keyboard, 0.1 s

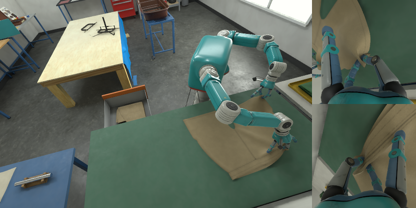R 640 891 355, 34 90 -27, -16 34 93, 1, tips 0 -6 123, 84 0 118, 0 8 122, -75 0 122. L 662 841 715, -21 94 -27, -27 21 94, 1, tips 0 -1 121, 85 0 118, 0 -15 122, -82 0 119. Base. Camera 1190, -9 76 65, 99 12 0

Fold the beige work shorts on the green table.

R> d2 w1 x1 L> d1 f1 w1 x1 B 0 0 -0.5
